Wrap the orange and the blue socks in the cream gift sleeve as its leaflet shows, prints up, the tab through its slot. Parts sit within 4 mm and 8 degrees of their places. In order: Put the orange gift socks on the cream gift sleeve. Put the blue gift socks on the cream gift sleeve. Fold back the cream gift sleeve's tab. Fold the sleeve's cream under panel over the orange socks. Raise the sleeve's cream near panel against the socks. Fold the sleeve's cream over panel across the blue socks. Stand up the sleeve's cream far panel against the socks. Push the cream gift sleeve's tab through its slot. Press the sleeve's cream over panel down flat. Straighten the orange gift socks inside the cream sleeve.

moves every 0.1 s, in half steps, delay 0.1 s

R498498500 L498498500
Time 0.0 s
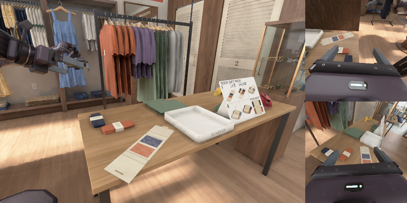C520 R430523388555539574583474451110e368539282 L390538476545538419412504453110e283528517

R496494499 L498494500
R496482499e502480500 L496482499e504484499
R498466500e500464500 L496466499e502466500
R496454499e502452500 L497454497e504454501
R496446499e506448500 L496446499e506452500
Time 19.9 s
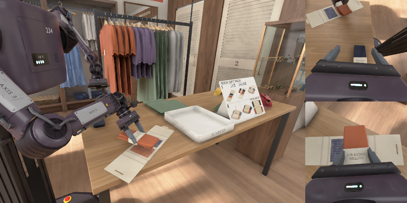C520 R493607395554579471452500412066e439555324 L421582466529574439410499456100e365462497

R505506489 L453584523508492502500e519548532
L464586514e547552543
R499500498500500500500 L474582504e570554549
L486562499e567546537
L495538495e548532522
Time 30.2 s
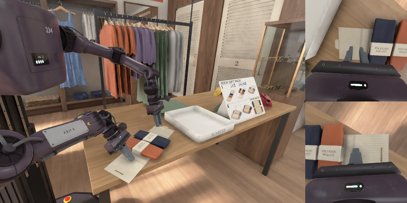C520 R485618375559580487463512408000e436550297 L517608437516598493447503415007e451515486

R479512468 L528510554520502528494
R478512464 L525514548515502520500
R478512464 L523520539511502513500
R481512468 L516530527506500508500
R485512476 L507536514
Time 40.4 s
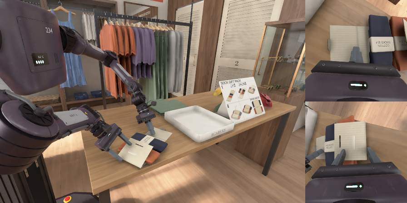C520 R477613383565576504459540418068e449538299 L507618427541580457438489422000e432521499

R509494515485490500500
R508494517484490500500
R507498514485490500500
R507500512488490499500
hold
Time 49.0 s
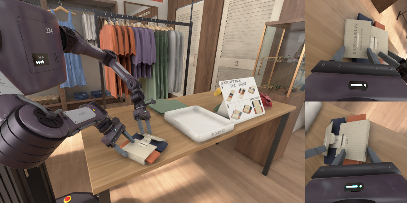C520 R480614389566575501469528409068e449542306 L498612419527576441452457423068e429519501

L490492483505514489500
L490490483505518487500
L491492485506522485500
L491494485505520487500
L493498486504514491500
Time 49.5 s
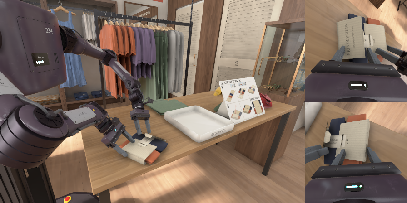C520 R480614389566575501469528409068e449542306 L495610416527576440436468431069e429519501

L496500493501508496500
hold
hold
hold
hold
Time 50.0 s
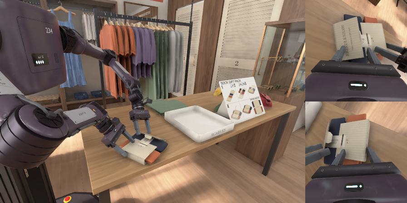C520 R480614389566575501469528409068e449542306 L495610415526576440433469433069e430519501

L501492502
L506482510500498500500
L510470517500496500500
L515462524500494500500
L521454532
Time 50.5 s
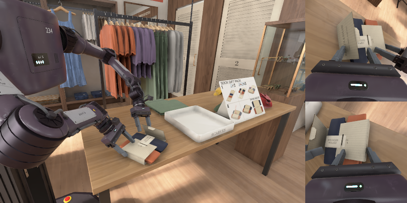C520 R480614389566575501469528409068e449542306 L497605419528576440435469431069e428516503

L522450536
L528456546
L532470553
L537484559
L540496564500500502500
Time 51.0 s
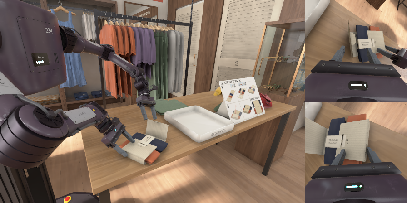C520 R480614389566575501469528409068e449542306 L506595433528575441435469431069e425510506

L536514561499498504500
L530530551499494504500
L515544529498488508500
L503548505495484511500
L489540479495486511500
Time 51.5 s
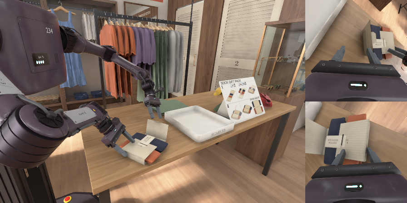C520 R480614389566575501469528409068e449542306 L512604443527576440443463427069e429514503

L476530463498488510500
L470522453498488508500
L471520451497490505500e501508496
L470518453497494505500
L474514456
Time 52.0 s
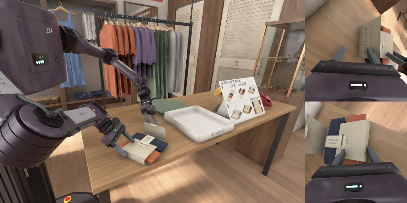C520 R480614389566575501469528409068e449542306 L505611432527576441453457423068e429517502

L477512461500502498500
L480508466501504496500
L482506473503504497500
L487504478503504497500
L491504485501504496500
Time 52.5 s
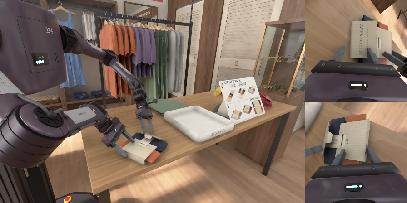C520 R480614389566575501469528409068e449542306 L500613424528576441450459424068e429519501

L492502490501504496500
L494500492
hold
hold
hold
hold
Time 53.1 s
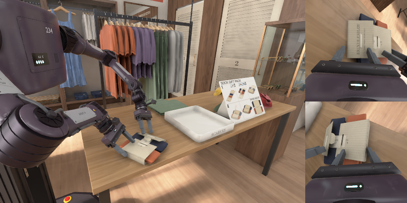C520 R480614389566575501469528409068e449542306 L500614422528576441448460425068e429520501

L497500497503506497500
L497502495503510495500
L497502495503508495500
L495502495503506495500
hold
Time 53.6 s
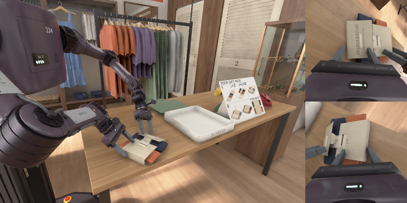C520 R480614389566575501469528409068e449542306 L500614422528576441442464427068e429519501

hold
hold
L499498498500500500500
hold
hold
hold
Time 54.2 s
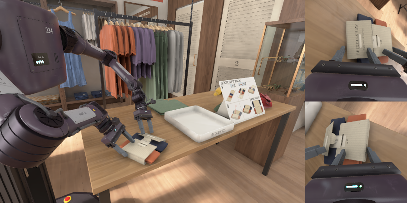C520 R480614389566575501469528409068e449542306 L500613422528576441442464427068e429519501

L500500500500500500516
hold
hold
hold
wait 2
L497500495
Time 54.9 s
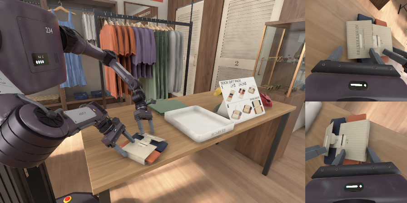C520 R480614389566575501469528409068e449542306 L500614422528575440442464427084e429519501

L494502492502502500500
L492502492
L490502489500502498500
L490502489500502498500
L490502489
